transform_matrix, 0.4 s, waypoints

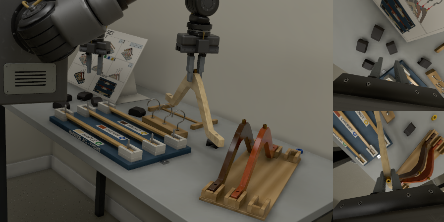R 498 -158 1083, 1 -1 -100, 99 -15 1, 16. L 401 431 962, 0 0 -100, 74 -67 0, 32. Base. Camera -139 -1176 1359, 46 84 -30, 89 -45 9
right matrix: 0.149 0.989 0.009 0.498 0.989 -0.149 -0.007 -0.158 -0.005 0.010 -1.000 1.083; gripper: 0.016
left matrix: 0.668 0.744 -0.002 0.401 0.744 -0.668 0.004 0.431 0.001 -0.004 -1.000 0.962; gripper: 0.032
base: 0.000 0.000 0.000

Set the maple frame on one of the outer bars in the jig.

right matrix: -0.133 0.991 0.001 0.379 0.991 0.133 -0.003 -0.030 -0.003 0.000 -1.000 1.069; gripper: 0.000
left matrix: 0.668 0.744 -0.002 0.401 0.744 -0.668 0.004 0.431 0.002 -0.004 -1.000 0.962
